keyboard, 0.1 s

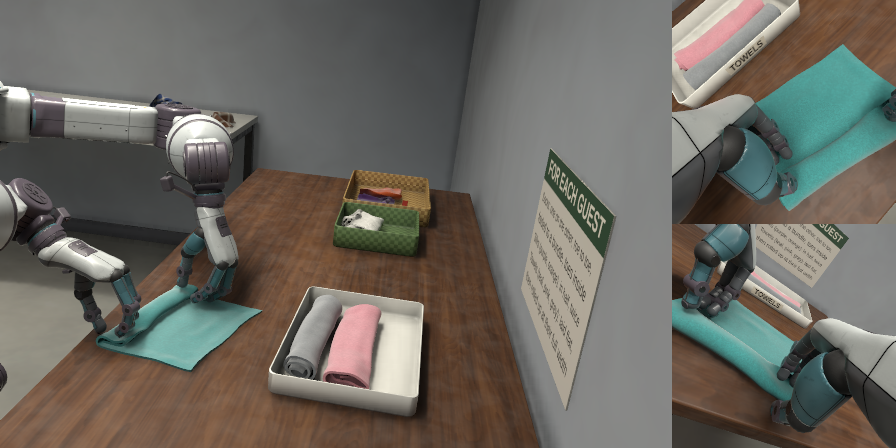R -348 573 998, 21 97 -7, 94 -23 -25, 31, tips 21 33 153, 30 83 155, 5 84 154. L -238 565 1151, -44 89 8, -80 -43 41, 24, tips 21 -35 154, 30 -79 155, 5 -81 155. Base. Camera 1402, 3 33 94, 100 -9 0

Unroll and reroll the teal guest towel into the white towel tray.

L> d1 s1 l2 z7
